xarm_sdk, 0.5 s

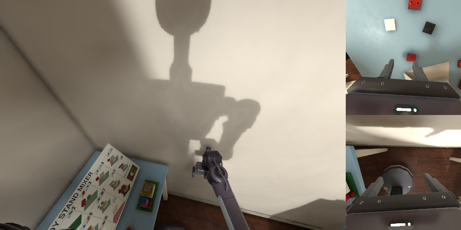R 421 -139 148, 0 0 -100, 0 -100 0, 110. L -4 353 87, 0 0 -100, 44 90 0, 49. Base. Camera 135 11 872, 73 7 -68, 10 -99 0
right.set_servo_cartesian([420.7, -138.7, 147.6, 179.9, 0.1, 0.0])
right.set_gripper_position(850)
left.set_servo_cartesian([-4.4, 352.7, 87.0, 179.9, -0.1, 154.1])
left.set_gripper_position(382)
base.move(0.0, 0.0, 0.0)

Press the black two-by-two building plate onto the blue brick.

right.set_servo_cartesian([420.8, -138.7, 147.5, 180.0, 0.1, 0.0])
left.set_servo_cartesian([-55.8, 453.2, 52.3, 180.1, 0.1, 143.0])
